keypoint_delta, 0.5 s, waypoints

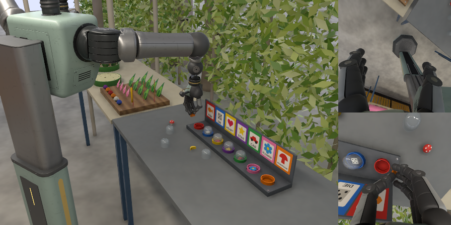R 111 680 1453, -3 100 1, -71 -3 70, 0, tips 0 -7 144, 23 3 146, 0 10 148, -23 2 146. L -496 320 1504, 0 100 -1, 83 -1 -56, 126, tips 0 76 145, 23 -74 147, 0 -74 147, -23 -74 147. Base. Camera 780, -1 43 90, 100 2 0

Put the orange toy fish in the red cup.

R531533473499501499502501502t500504499i500500500m500496499r500500500 L500500500 B500500500
